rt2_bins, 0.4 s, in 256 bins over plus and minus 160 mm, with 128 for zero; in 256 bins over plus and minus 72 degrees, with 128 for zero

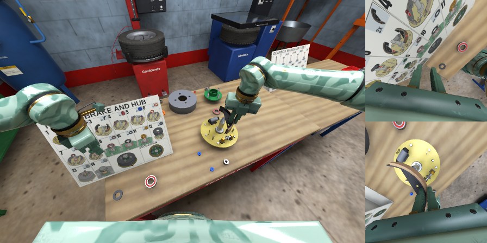R 469 -218 189, -1 0 -100, -26 -97 0, 8. L 337 303 190, 0 1 -100, -69 -72 -1, 22. Base. Head 0 50. Camera 132 0 583, 64 0 -77, 0 -100 0

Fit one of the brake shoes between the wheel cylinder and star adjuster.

0 169 83 105 128 128 162 255 128 128 128 128 128 128 203 128 128 128 128 128
